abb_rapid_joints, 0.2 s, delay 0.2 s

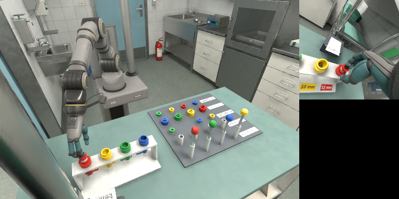R joints 27 27 4 86 -7 29 11, 573 -214 172, 2 3 -100, 87 -49 1, 31, tips 12 18 105, 18 60 105, 3 61 106. Torso joints 573. Base. Camera 972 -144 595, -75 32 -58, 41 91 -3
MoveAbsJ [27.1,27.2,4.4,86.3,-6.8,29.4,10.9], vmax, fine, tool0;
g_MoveTo 30.6;
Set_thumb [12.5,17.8,104.6];
Set_index [18.3,60.5,105.4];
Set_middle [2.9,61.5,105.5];
Set_torso [572.9];
Set_base [0.0,0.0,0.0];

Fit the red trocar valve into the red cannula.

MoveAbsJ [27.5,26.8,4.7,87.5,-6.4,28.7,10.6], vmax, fine, tool0;
g_MoveTo 30.8;
Set_thumb [12.6,17.5,104.6];
Set_index [18.3,59.7,105.4];
Set_middle [3.0,61.6,105.5];
Set_base [-0.1,0.0,0.0];
